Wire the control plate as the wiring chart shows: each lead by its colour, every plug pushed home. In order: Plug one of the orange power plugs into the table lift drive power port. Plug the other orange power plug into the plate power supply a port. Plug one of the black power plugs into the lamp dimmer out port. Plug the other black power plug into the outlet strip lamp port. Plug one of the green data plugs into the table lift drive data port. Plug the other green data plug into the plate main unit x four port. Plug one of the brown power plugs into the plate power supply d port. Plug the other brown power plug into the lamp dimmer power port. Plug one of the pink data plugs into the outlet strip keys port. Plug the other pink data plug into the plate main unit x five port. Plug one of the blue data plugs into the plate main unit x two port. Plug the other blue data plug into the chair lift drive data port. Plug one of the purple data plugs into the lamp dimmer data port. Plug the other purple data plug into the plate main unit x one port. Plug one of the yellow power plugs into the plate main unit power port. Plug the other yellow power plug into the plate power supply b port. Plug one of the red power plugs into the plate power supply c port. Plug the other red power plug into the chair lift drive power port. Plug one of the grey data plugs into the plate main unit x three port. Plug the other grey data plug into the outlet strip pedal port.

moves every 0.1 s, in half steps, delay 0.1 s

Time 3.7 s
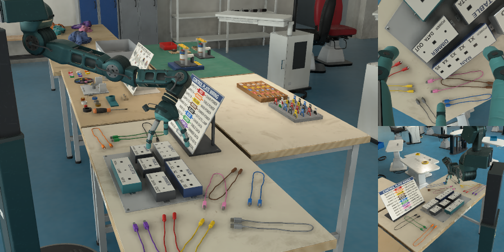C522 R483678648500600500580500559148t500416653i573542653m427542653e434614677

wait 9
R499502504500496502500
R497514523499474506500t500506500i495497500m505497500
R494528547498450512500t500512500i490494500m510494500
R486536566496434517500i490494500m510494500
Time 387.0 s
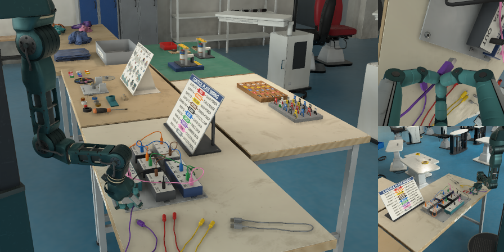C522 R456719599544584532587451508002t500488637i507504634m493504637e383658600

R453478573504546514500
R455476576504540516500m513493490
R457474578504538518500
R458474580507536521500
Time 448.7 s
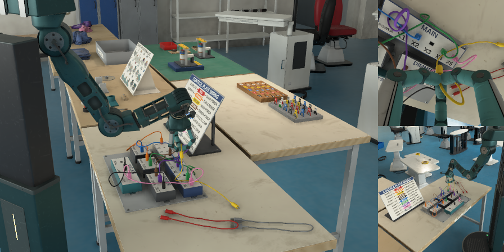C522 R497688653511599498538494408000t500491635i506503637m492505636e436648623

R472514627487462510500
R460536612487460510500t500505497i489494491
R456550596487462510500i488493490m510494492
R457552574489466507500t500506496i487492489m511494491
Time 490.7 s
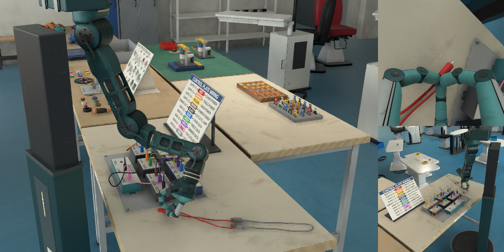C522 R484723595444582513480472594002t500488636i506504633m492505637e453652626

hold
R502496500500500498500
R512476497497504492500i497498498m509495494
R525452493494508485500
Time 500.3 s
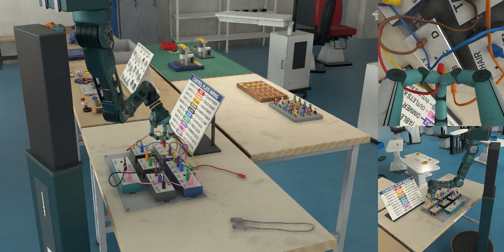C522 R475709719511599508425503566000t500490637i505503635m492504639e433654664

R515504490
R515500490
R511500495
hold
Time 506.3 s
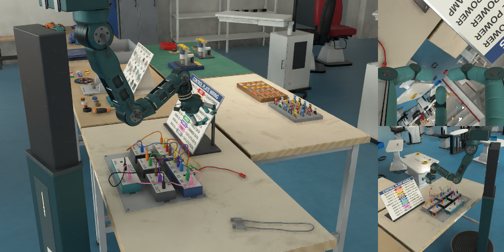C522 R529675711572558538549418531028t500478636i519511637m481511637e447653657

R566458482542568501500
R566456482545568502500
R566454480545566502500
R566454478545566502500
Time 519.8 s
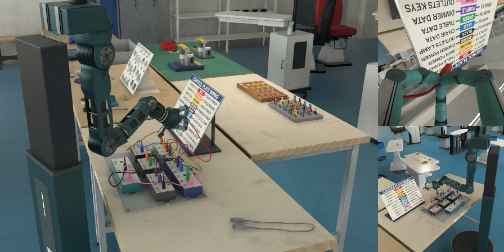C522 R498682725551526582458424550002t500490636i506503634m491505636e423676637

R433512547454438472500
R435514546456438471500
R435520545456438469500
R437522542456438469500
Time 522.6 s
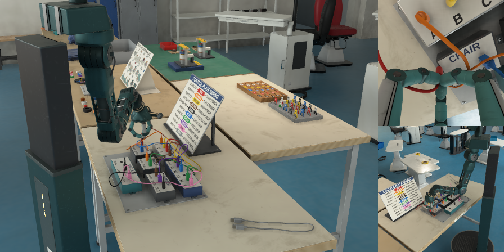C522 R449714735500600501435500424001t500490636i505503634m491505636e427673659

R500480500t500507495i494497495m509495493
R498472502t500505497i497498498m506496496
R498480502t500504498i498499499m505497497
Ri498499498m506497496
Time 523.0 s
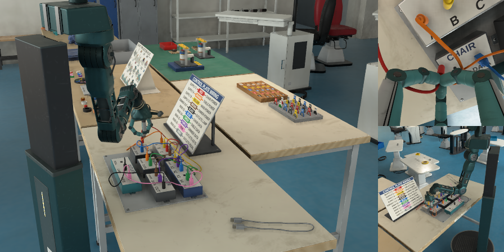C522 R449711735500600500435500424000t500491636i505503634m491505636e427673659

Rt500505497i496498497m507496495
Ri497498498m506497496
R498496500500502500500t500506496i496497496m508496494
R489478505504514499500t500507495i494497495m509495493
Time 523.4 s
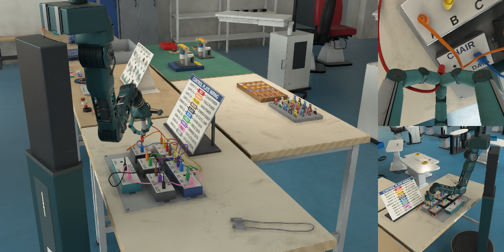C522 R449710735500600500435500424000t500491636i505503635m491505637e427673660

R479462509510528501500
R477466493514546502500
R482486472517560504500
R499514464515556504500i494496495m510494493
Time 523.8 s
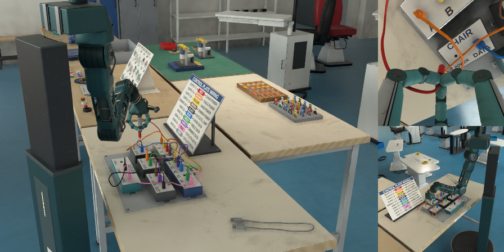C522 R445704736500600506422503438000t500491636i505503635m491505637e425673661

R518534467510542503500t500508495i492496494m511494492
R517534478506524501500i494496495m510494493
R506524487502510500500t500507495m509495493
R497512488
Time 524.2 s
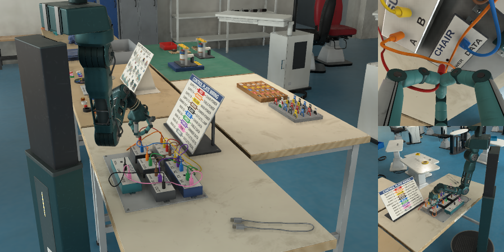C522 R447709729501599515406506466000t500491637i505503635m492505637e424675653

R490504487
R493500489
hold
hold
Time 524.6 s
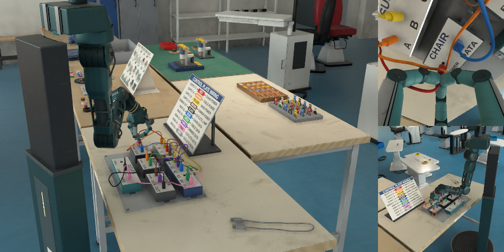C522 R446710727501599515406506467000t500491637i505503635m492505637e424675650

hold
R499502504500500502500t500508495i492496494m511494492
Rt500510493i491495492m512493490
R500504502500500502500
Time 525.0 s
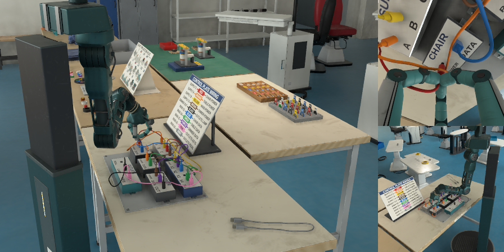C522 R446711727501599515406506467000t500491637i505503635m492505637e424675650

R500506500m513493490
hold
hold
hold
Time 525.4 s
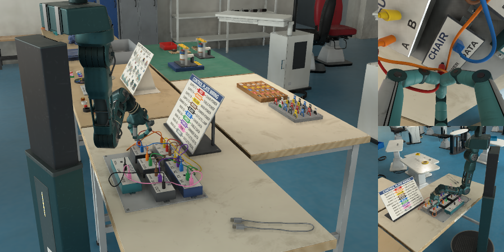C522 R446711727500599515406505467000t500491637i505503635m492505637e424675650

R500500500
R502502500i490494492
R502504498
R500506498
R500508500t500511493i490494491m514492489
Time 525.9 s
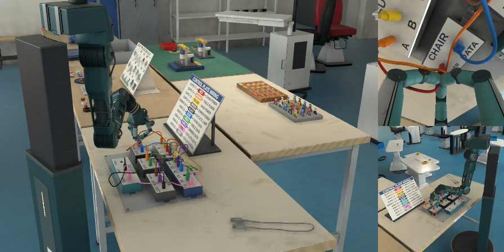C522 R446712727500599515406505467000t500491637i505503635m492505637e424675650

R500510500t500512491i488493489m515491487
R500512500492500501500t500513490i487492487m516490485
R500514500482500500500t500514490i486492487m517490485
R500516500478502501500
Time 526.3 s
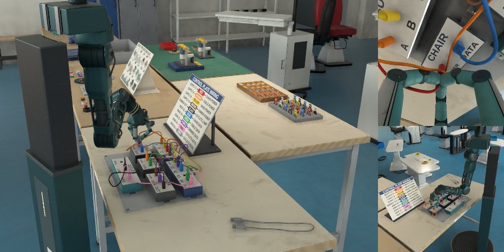C522 R446712727500599512406504467000t500491636i505503635m492505637e424675651

R500518500478502501500
R500518498484500500500
hold
hold
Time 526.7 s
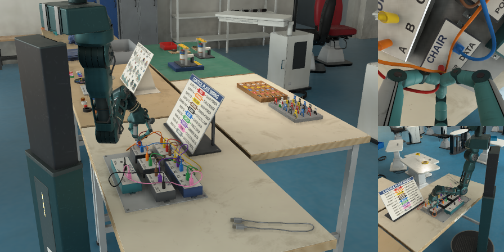C522 R446713728500600501406501467000t500491636i505503635m492505636e424674658

R499520494t500515489i484491485m519489483
R497524492494500501500t500516487i483490483m520488481
R497526490
R497522492
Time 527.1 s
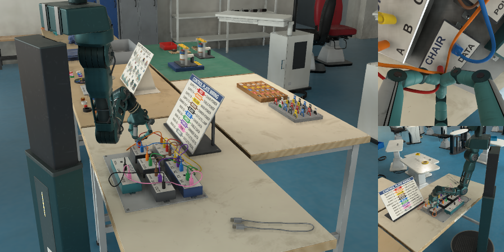C522 R446714727501600500406501467000t500491636i505503635m492505636e424674658

R499526492
R499528492
R499528492494500503500t500516488
hold
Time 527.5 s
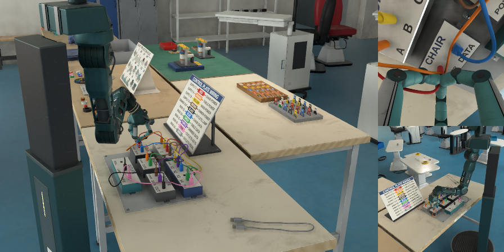C522 R446714727501600501406501467000t500491636i505503634m491505636e424674658

hold
R499514496498500500500
R500502498500500500500t500510493i490494490m514492488
R500500500t500497498i503502498m501500496
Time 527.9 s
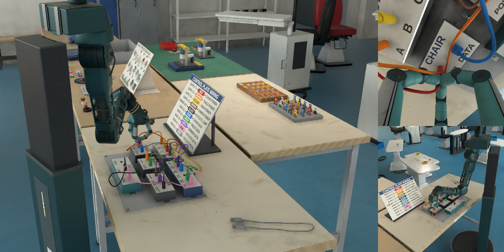C522 R446714727500600500406501467000t500491636i505503635m492505636e424674658

R500500500500500500500t500488501i513507501m491505500
R500496500t500486502i515509502m489507501
R500488500t500488502i512507503m488507502
R500470500t500496500m494503501
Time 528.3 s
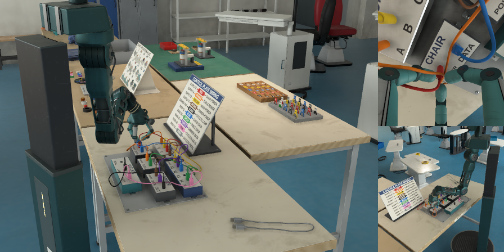C522 R446713727500600501406501467022t500479637i516509635m484509636e424674657

R500448500m499501500
R500430500
R506428497500502500500t500501500
R536442483496510502500
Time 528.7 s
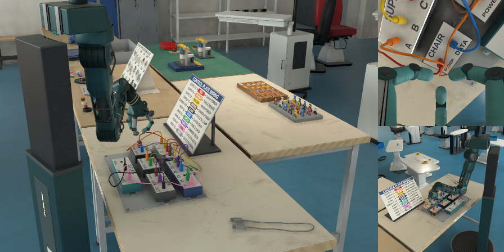C522 R446702727500600501406501467028t500477636i519511636m481511636e425673660

R570464465491518505500
R599478451487526508500
R614486441485530508500i499500500
R617492435485530506500
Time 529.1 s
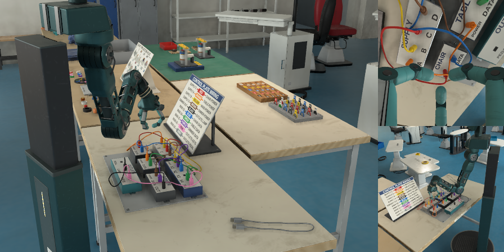C522 R462694719496600495402495481028t500478637i519511636m481511636e430671665

R616496429487528506500
R615500423487528506500
R613502419485530506500
R608502416485530508500
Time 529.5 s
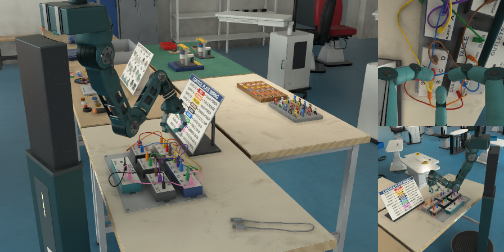C522 R486694704488598487401489503027t500478637i519511636m481511636e441669666

R606502412485530510500
R603500408485532512500
R599496405486534514500
R594492399486534514500
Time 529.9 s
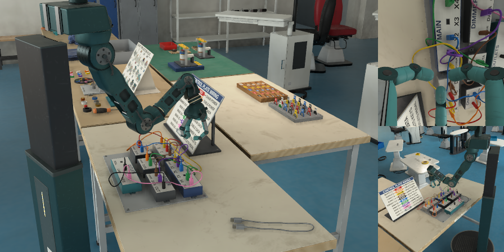C522 R508694685476595480406482528027t500478637i519511636m481511636e456665665

R588488396486534514500
R583482391486536516500
R579476389488536516500
R571474388490534513500
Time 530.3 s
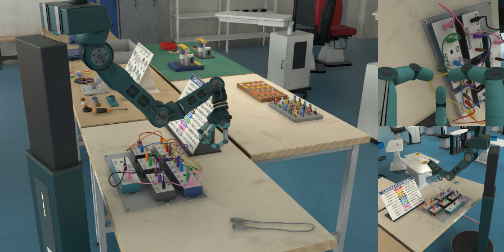C522 R525690663459589480419474553027t500478637i519511636m481511636e474655660

R563472389489532511500
R550472401491528509500
R536476421495522507500
R519486455496512502500
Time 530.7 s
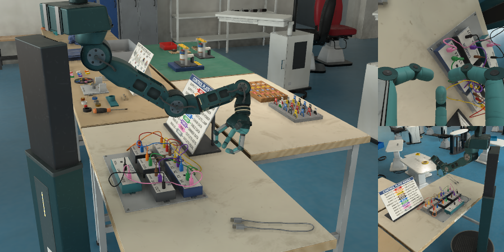C522 R537685641447584485435472571027t500478637i519511636m481511636e491641651

R506494485
hold
hold
hold
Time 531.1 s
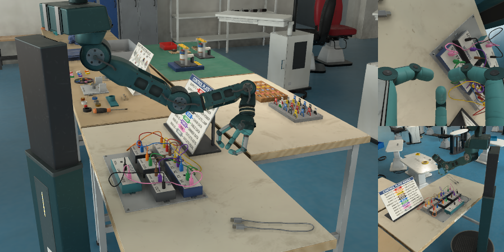C522 R539683637446583486438472573027t500478637i519511636m481511636e494637648

hold
B498500497
B491500488
B482500473
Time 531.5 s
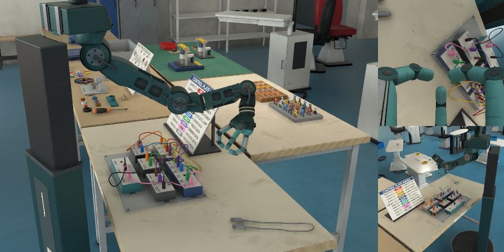C522 R539683637446583486438472573027t500478637i519511636m481511636e494637648

R496498497 B472501454
R495496491 B464502437
R495498489502502500500 B457504425
B452505418
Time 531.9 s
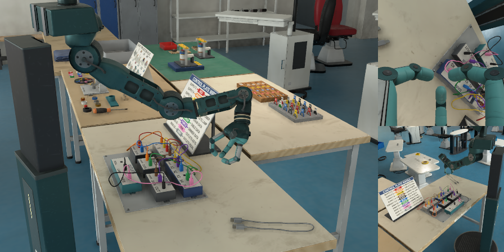C522 R530684614445583492446473580027t500478637i519511636m481511636e487637634

B448505415
R498498502 B446506416
B446506417
B449506422
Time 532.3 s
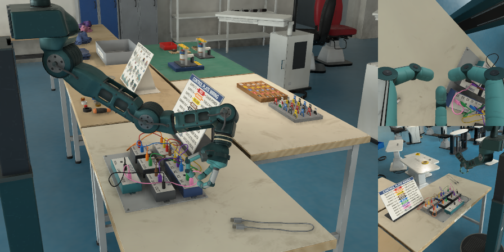C522 R506684573445583506467472590027t500478637i519511636m481511636e471637603

R500500502 B453505430
B459505440
B466504453
R505500505 B475503467
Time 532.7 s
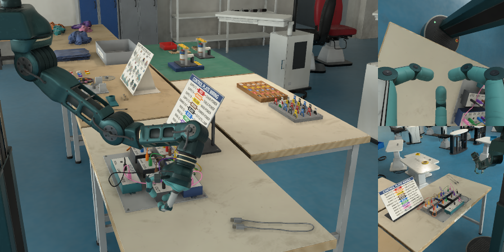C522 R478683542447583517486472595027t500478637i519511636m481511636e449637578

B484503482
R507502505 B495502494
B506502504
B519502511
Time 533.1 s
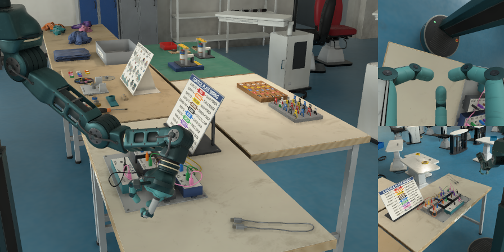C522 R470683537448583519490472595027t500478637i519511636m481511636e439637571

B532503514
B543502516
B552502519
R504502503 B560502526
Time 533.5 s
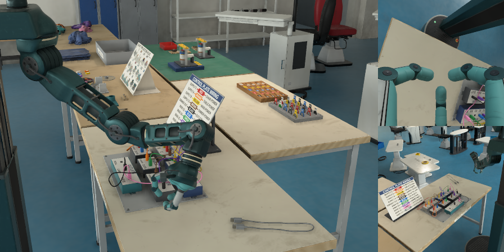C522 R489683547447583516484472595027t500478637i519511636m481511636e453637578

R502502504500498500500 B565503532
B566503533
R502500504 B565502532
B563502529
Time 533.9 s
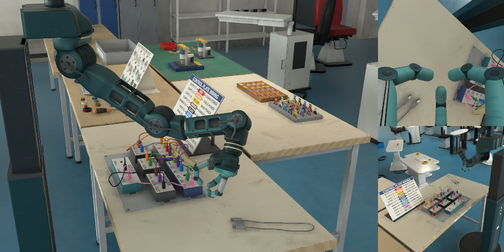C522 R521684568445583509473472592027t500478637i519511636m481511636e480637594

B558501527
B550501524
B539500519
R494496497 B528500513
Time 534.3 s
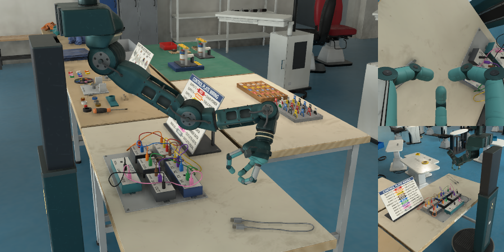C522 R547684587444583504464472589027t500478637i519511636m481511636e505637610

B516500505
hold
hold
hold
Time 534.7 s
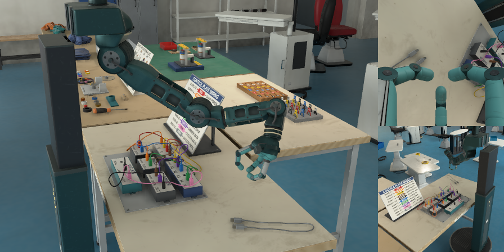C522 R552684591444583503463472589027t500478637i519511636m481511636e513637615

R500500500
hold
hold
hold
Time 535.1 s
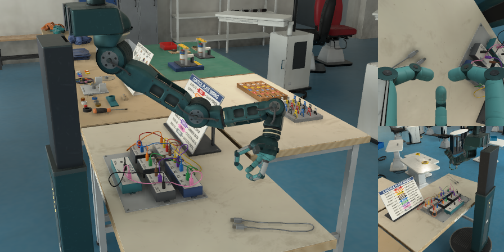C522 R552683591445583503463472589027t500478637i519511636m481511636e512637615

hold
hold
R500502500
R500512502e500512500
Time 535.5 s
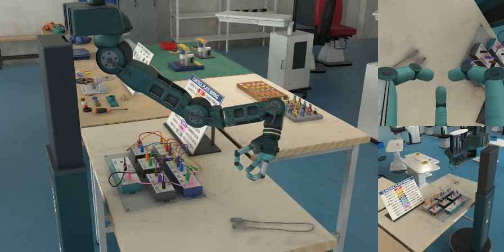C522 R552683591445583503463472589027t500478637i519511636m481511636e512637615

R500526502e500526500
R500538500e500538500
R500548498e500542500
R500552500e500544500
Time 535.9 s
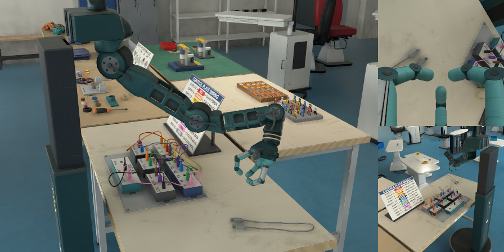C522 R552690591445583503463472589027t500478637i519511636m481511636e512641615

R500548500e500544500
R500544500e500544500
R500540500e500542500
R500540500e500542500
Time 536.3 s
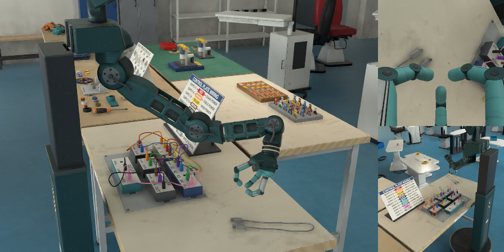C522 R552700591445583503463472589027t500478637i519511636m481511636e512651615

R500542500e500544500
R500544500e500544500
R500542500e500544500
R500542500e500544500
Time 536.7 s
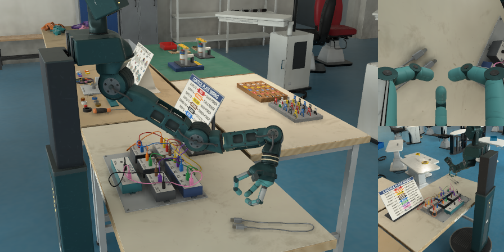C522 R552709591445583503463472589027t500478637i519511636m481511636e512660615

R500544500e500544500
R500538500e500544500
R500526502e500538500
R500512500e500522500
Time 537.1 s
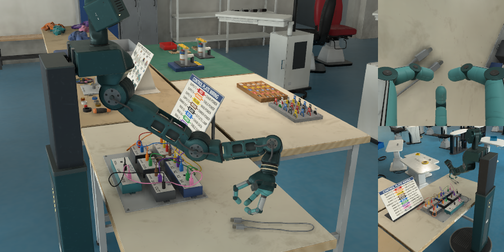C522 R552718591445583503463472589027t500478637i519511636m481511636e512669615

R500502500
hold
hold
hold
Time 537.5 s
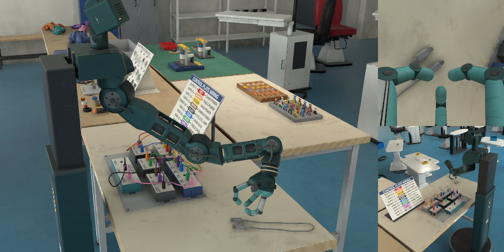C522 R552718591445583503463472589027t500478637i519511636m481511636e512672615

R496514502
R495528505
R493534505500498502500
R493530505
